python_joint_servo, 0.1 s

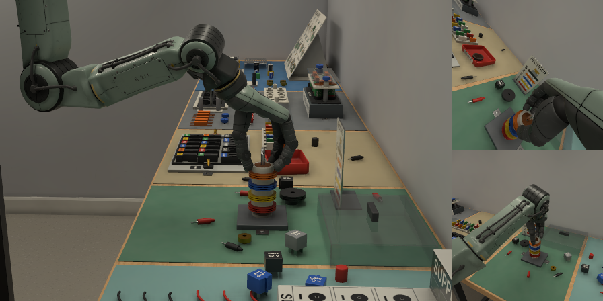R joints 27 -5 116 23 -82 -39, 497 -105 124, 1 -2 -100, 97 25 1, 34, tips 20 29 149, 27 82 150, 5 84 150, -16 76 146. Torso joints 821. Camera 320 -1326 515, 8 95 -29, 100 -9 0
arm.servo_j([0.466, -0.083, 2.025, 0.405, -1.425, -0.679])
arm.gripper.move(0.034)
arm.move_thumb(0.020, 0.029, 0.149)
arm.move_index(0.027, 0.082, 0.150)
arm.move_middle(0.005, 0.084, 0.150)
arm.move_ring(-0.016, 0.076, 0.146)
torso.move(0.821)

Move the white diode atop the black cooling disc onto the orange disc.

arm.servo_j([0.466, -0.084, 2.025, 0.404, -1.424, -0.680])
arm.gripper.move(0.037)
arm.move_thumb(0.020, 0.028, 0.149)
arm.move_index(0.027, 0.083, 0.150)
arm.move_middle(0.005, 0.085, 0.150)
arm.move_ring(-0.016, 0.078, 0.146)
